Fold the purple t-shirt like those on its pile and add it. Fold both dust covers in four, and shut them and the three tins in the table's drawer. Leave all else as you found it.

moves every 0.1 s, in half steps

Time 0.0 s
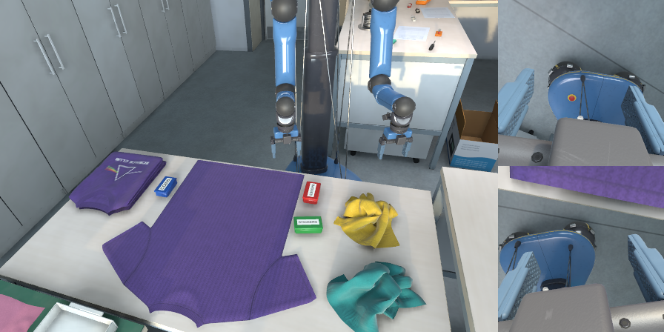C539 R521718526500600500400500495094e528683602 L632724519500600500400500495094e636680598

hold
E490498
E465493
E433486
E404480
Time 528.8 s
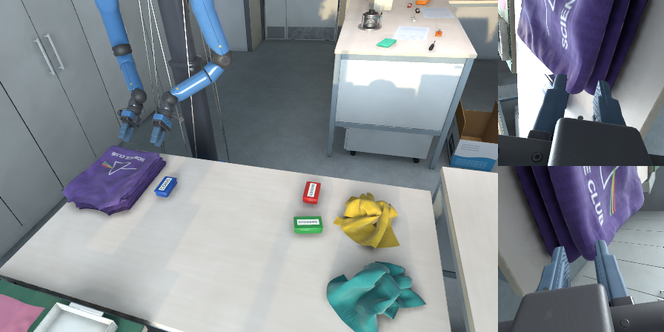C539 R333711570472554421482416449029e320642682 L374711556473554420518584551030e459644625

R507462521508500497500 L507460521508500497500
R502458512509500497500 L508458512509500497500
R496458506511500496500 L511458502511500496500
R487458500513500495500 L517458494513500495500
R478458499514500497500 L519458487513500495500
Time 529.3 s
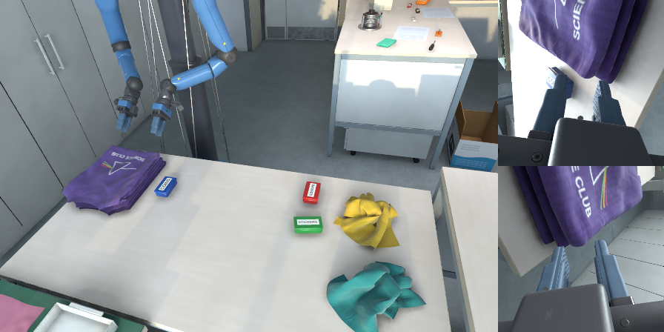C539 R332700573474563427479422441029e319640688 L377699558475563426521578559030e465642628

R470454498513500495500 L523456481513500495500
R463452496515500495500 L525452476515500495500
R454450495516500496500 L528448466515500495500
R453452493513500495500 L529452462513500495500
R471470496508500497500 L517470477508500497500
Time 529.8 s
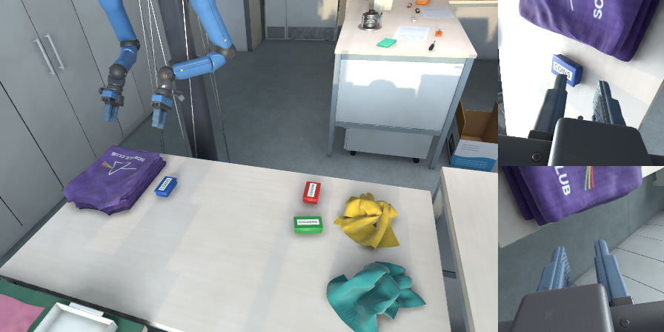C539 R322686572478574436475432431029e331640690 L385686550478574436524568570030e460641638

L506490492
hold
R500500500
hold
B500502500
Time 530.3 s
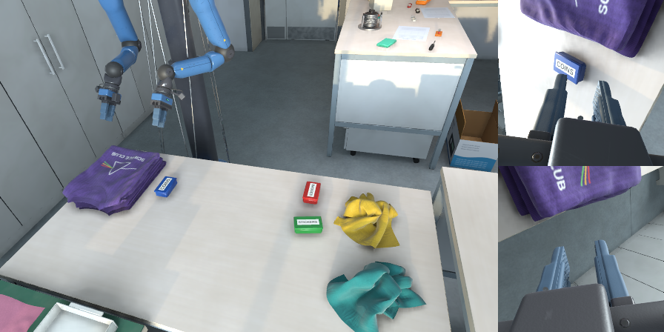C539 R320685572478574437475433430029e332640689 L385685549478574437524567570030e459641638

B500505500
B500509500
B500513500
B500518500
B500521500
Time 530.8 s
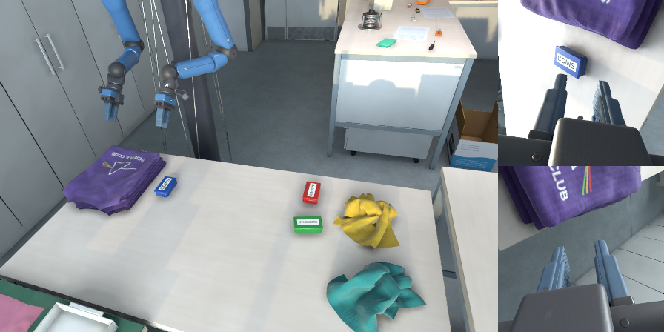C539 R325685570478574437475433430029e338640687 L390685548478574437525567570030e465641636

B500525500
B500528500
L500500500 B501531500
B501533500
B501537500
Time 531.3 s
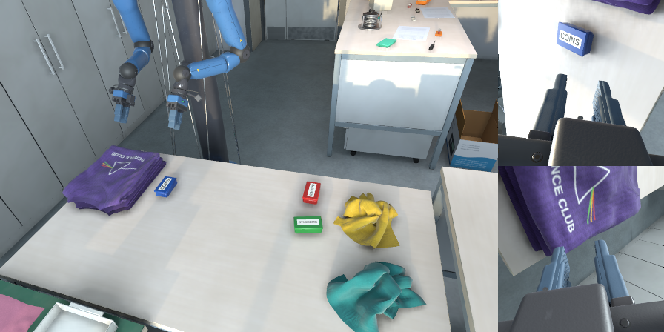C539 R341685565478574437475433430029e353640681 L406685542478574437524567570030e480641630

B500540500
B500543500
B500546500
B501548500
B501550500
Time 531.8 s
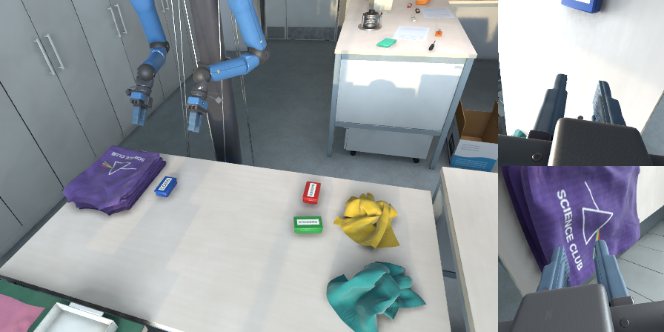C539 R364685556478574437475433430029e376640673 L429685533478574437524567570030e503641622

B501552500
B500554500
B500555500
B501556500
B501558499
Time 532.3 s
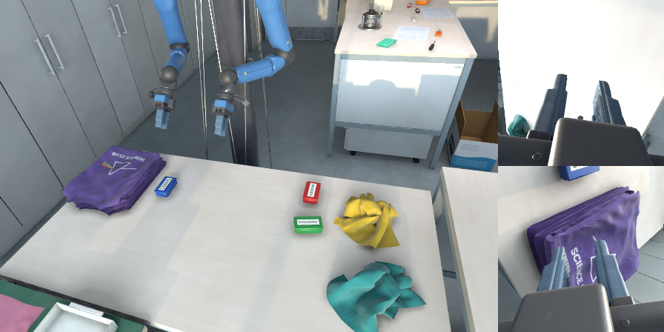C539 R389685546478574437475433430029e404640662 L454685524478574437524567570030e532641611

B501558499
B501559500
B501559501
B500559500
B500559500
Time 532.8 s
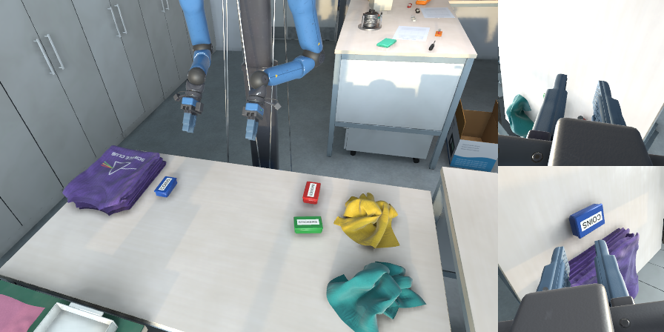C539 R423685534478574437475433430029e435640651 L488685511478574437525567570030e563641600

B501559500
B501558500
B500556500
B500555500
B501554500
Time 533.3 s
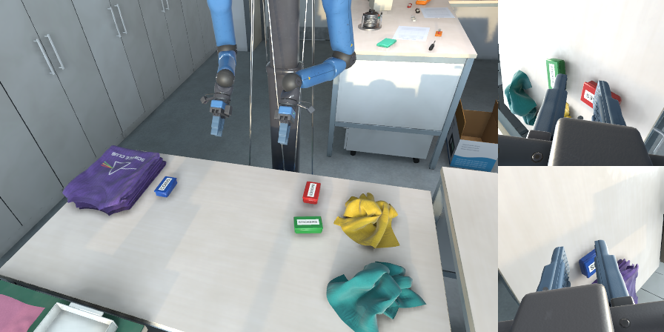C539 R451685524478574437475433430029e465640640 L516685501478574437524567570030e593641588

B501553500
B501550500
B500548500
B500546500
B500544500
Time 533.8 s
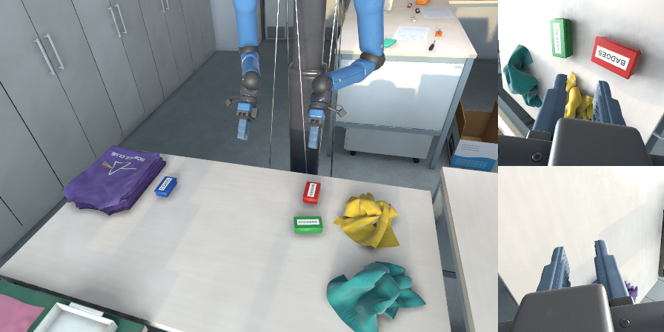C539 R480685513478574437475433430029e491640630 L545685490478574437524567570030e619641579

B501541500
B501538500
R498500501 B501535500
B500532500
B500528500
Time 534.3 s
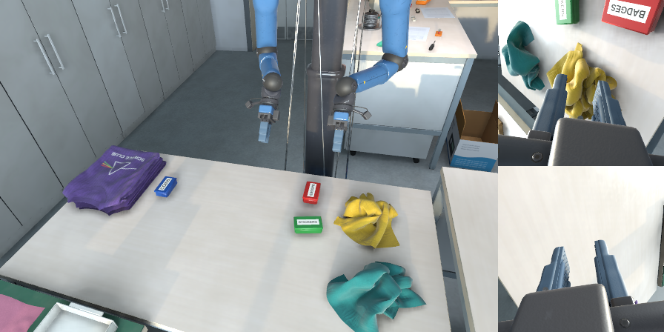C539 R499685505477574437475433430029e511640622 L564685482478574437524567570030e638641571

B500525500
B500521500
B500517500
B500514500
B501511500
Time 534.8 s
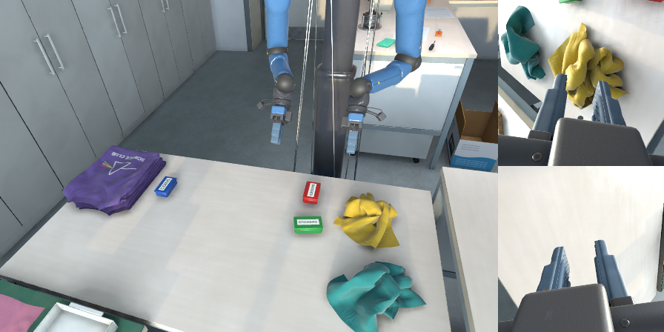C539 R510685502477574437475433430029e521640619 L575685479478574437524567570030e649641567

B501507500
hold
hold
hold
hold
